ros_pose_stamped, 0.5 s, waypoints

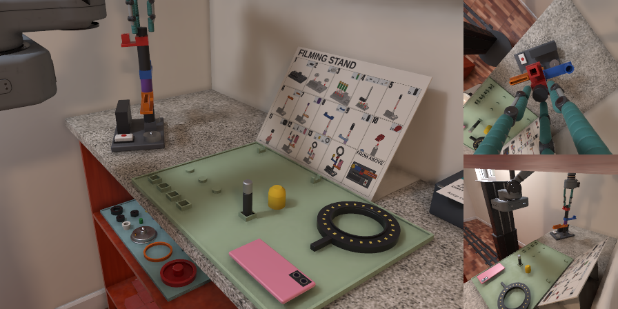R 485 326 1207, 0 0 -100, 4 100 0, 40. Camera -2 -810 1386, 52 74 -43, 82 -57 -1
pose: {position: {x: 0.4845, y: 0.3256, z: 1.2072}, orientation: {x: 0.021, y: 1.000, z: 0.000, w: 0.002}}
gripper: {position: 0.0397}

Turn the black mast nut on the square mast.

pose: {position: {x: 0.4845, y: 0.3252, z: 1.2072}, orientation: {x: -0.493, y: 0.870, z: 0.002, w: 0.003}}
